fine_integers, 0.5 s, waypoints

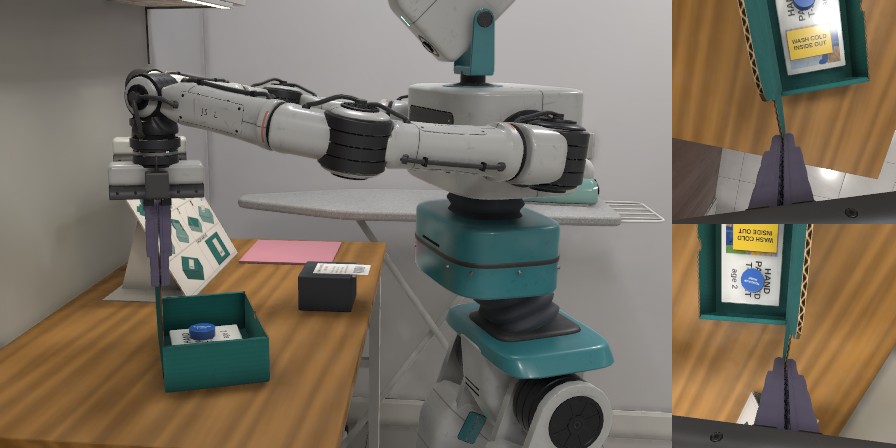R 600 -224 203, 1 0 -100, 100 -5 1, 2. L 598 120 203, 2 0 -100, -100 1 -2, 2. Base. Camera 611 1243 519, -23 -95 -21, -97 24 0
60028,-22447,20304,22767,21582,61,210,59794,11951,20294,-22075,22208,-186,214,0,0,0

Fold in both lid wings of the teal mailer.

58018,-21856,19594,26360,16860,333,0,57565,11433,19635,-26049,17339,-404,0,-14,1,3
